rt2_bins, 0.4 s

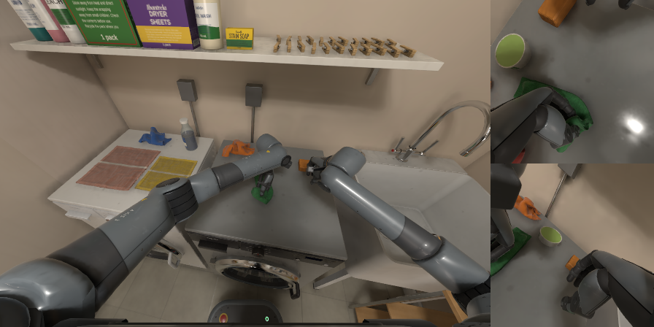R 560 -273 958, 0 1 -100, 100 -8 0, 28, tips 17 24 124, 26 69 125, 6 69 125, -15 69 121. L 530 -74 887, -61 29 -74, -66 33 68, 5, tips 17 -39 122, 25 -60 124, 6 -60 124, -13 -56 121. Base. Head 0 46. Camera 131 0 1477, 70 0 -72, 0 -100 0

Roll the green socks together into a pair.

0 128 128 128 128 128 128 180 128 128 128 128 128 128 128 128 128 128 128 128 135 123 125 131 131 131 255 128 128 128 128 128 128 128 128 128 128 128 128 128 128 128 128 128
